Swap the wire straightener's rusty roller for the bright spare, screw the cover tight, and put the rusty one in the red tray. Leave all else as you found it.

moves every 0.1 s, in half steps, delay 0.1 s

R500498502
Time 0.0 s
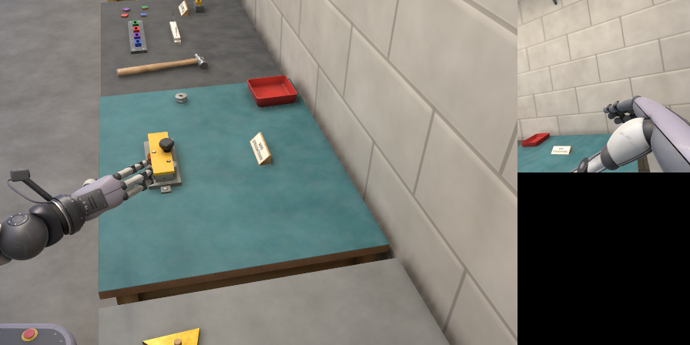C537 R440642437513534593593462501081t513490603i518589604m503590605r489590602e345638367

hold
Ri501500500r500491501
Rm501500500r500464495
Ri502500500m502500500r502447473
Rr502458456
Rr502482464
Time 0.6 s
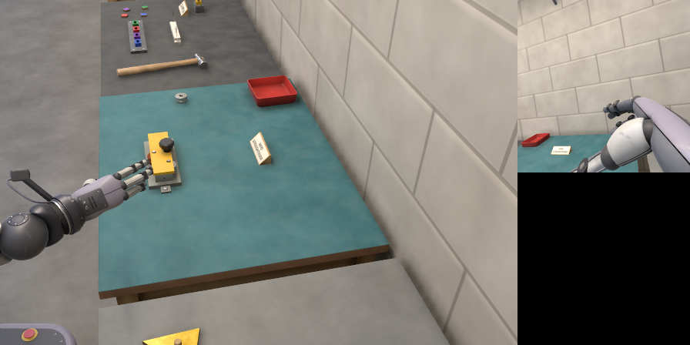C537 R440642437513534593593462501081t513490603i519589604m505590605r490542586e345638367

Rr501497482
Rr500499494
Rr500500495
B502503504
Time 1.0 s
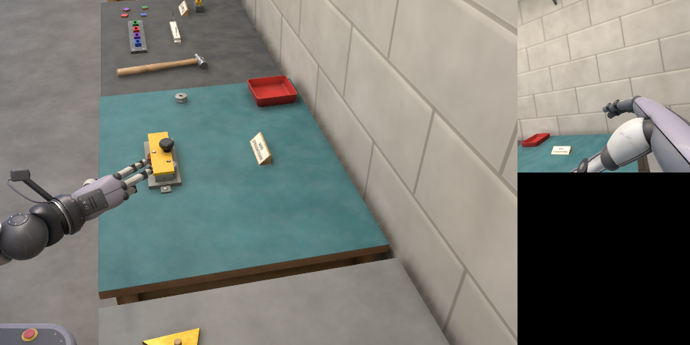C537 R440642437513534593593462501081t513489603i520589604m505590605r492533558e345638367

B506510516
R500500506 B511519531
B516528545
B520536557
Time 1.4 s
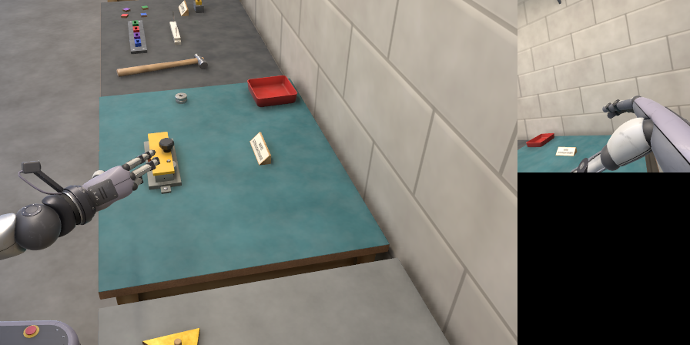C537 R445642450507534594592462507081t513489603i520589604m505590605r491534555e358638378

B523542565
B524545570
B524545571
B523543568
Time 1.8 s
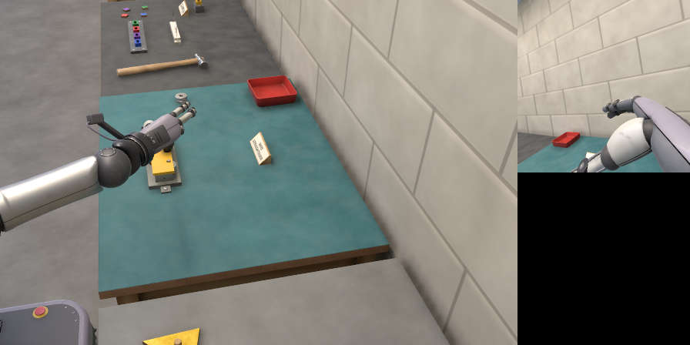C537 R456642498488534593589462525081t513489603i520589604m505590605r491534555e386638410

B521539561
B518533552
B514524540
B509515525
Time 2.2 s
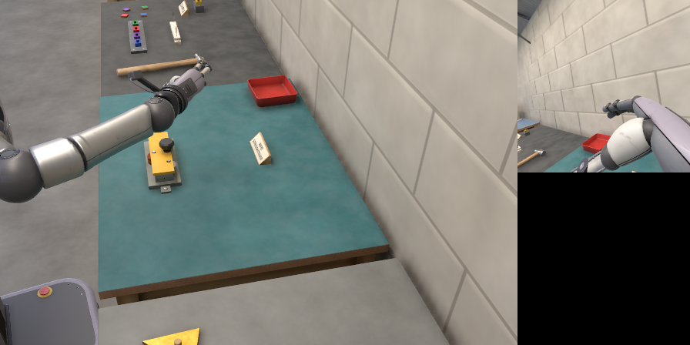C537 R457642540472534590583463541081t513489603i520589604m505590605r491534555e402638438

hold
hold
B500500500
R500498502
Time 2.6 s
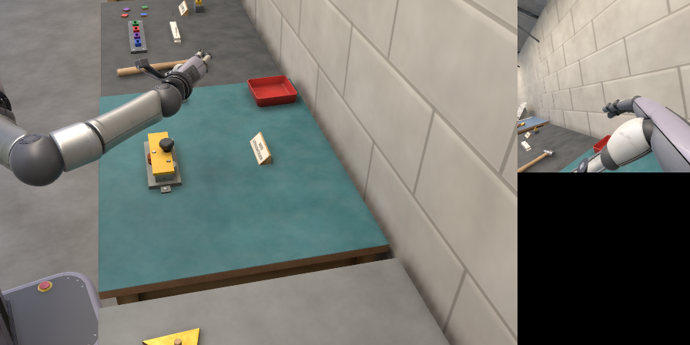C537 R456642546469534589582462543081t513489603i520589604m505590605r491534555e403638441

R502498516500502502500
R503496524500506504500
R507494532502510508500
R511494546500514512500e517472528
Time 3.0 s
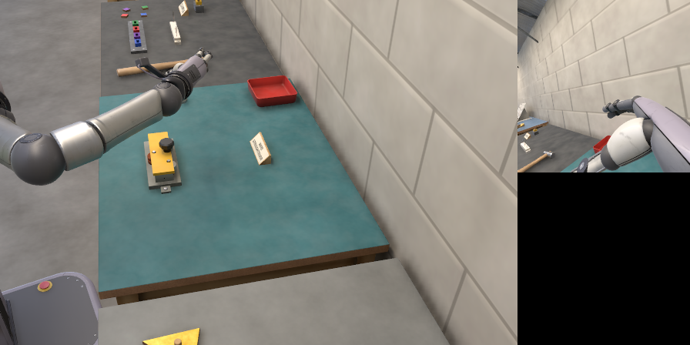C537 R457642548470534589583464541081t513489603i520589604m505590605r491534555e405637443

R514500562498518518500e523462541
R516510574493522524500e527456553
R514526584489526530500
R508548590481530534500e532454575
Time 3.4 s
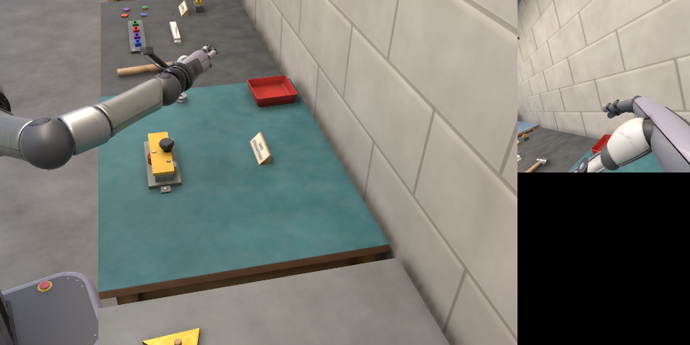C537 R460643559476532592591474532081t513489603i520589604m505590605r491534555e409630451

R498572594471532537500e532454587
R482600592459534543500e529454599
R476620571449540551500e525460603
R497624526446560559500
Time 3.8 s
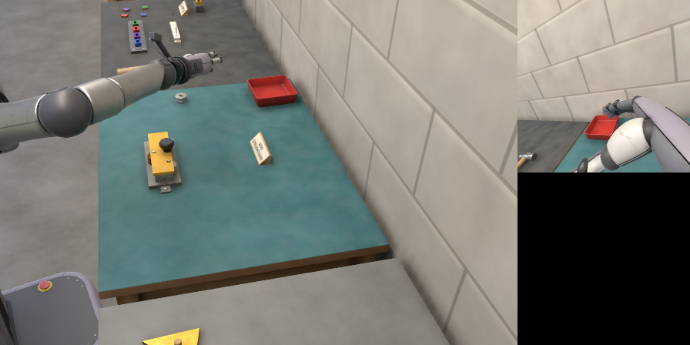C537 R460656575485544589599501516081t513489603i520589604m505590605r491534555e414622467

R525610469446584563500
R536590419448602563500
R525568391446610559500
R501550378447610555500e482460558
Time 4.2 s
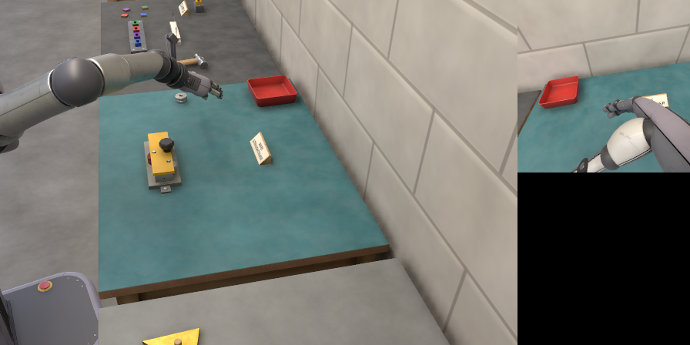C537 R464676569504568574587534464081t513489603i520589604m505590605r491534555e414616480

R475530379447604551500e478460557
R451510387447596547500e477462553
R435492400449586543500e479468549
R426476416451576537500e481472546
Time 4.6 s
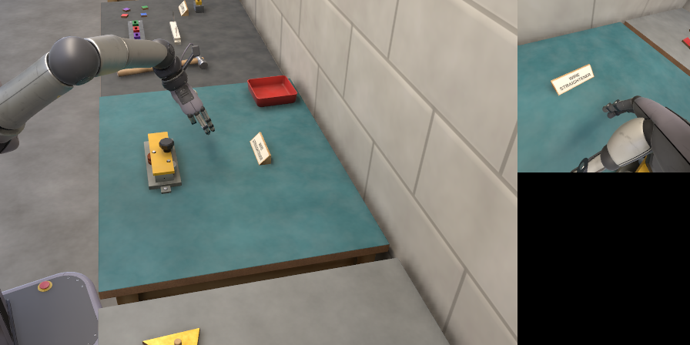C537 R460682547516590541537533413081t513489603i520589604m505590605r491534555e411609488

R426468432455566533500e481478542
R429462448459556529500e483482536
R437462462467546525500e485486530
R449466473473534519500e487488524
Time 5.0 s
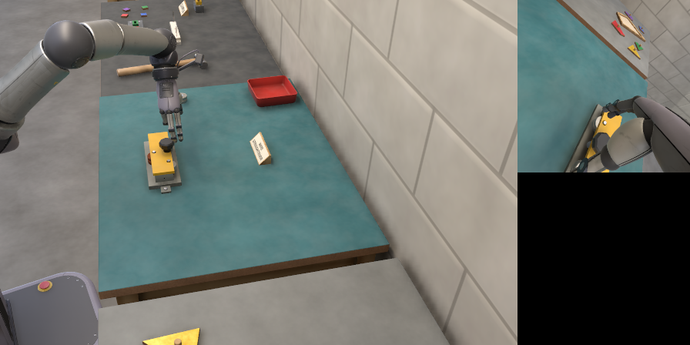C537 R448677535507599512496512401081t513489603i520589604m505590605r491534555e407606495

R462474483482524514500
R476482489488514508500
hold
hold
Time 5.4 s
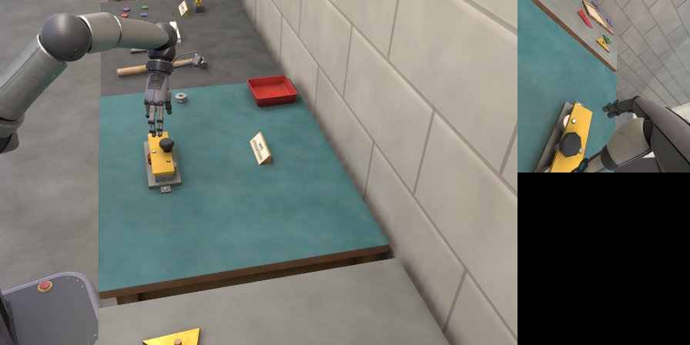C537 R441673531500600500482500402081t513489603i520589604m505590605r491534555e406605497

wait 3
R498498502
hold
hold
R498506504500522500500t500505501i500492501m500494500
R498516506500548500500t500512501i500485501m500488500
